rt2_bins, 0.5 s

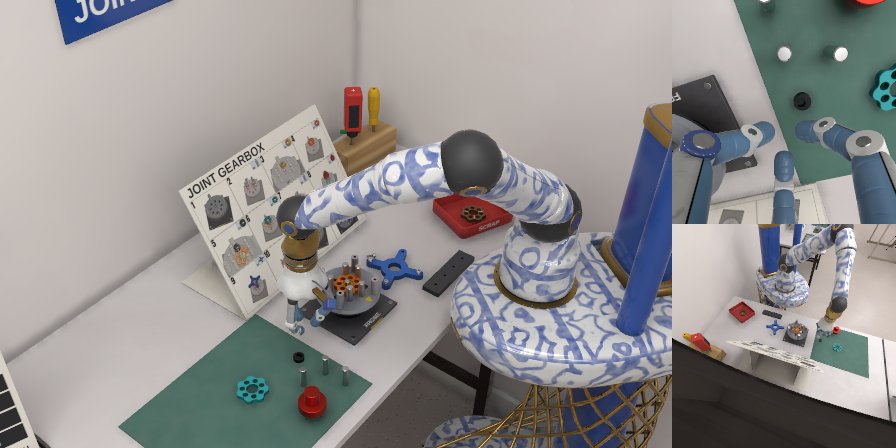R 513 -15 84, -1 0 -100, 99 -12 -1, 22, tips 0 -18 145, 17 10 145, -17 10 145. Base. Camera 662 1025 1148, -16 -77 -62, -98 20 0

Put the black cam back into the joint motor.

0 140 140 94 128 128 130 208 128 125 130 130 129 130 126 129 130 128 128 128
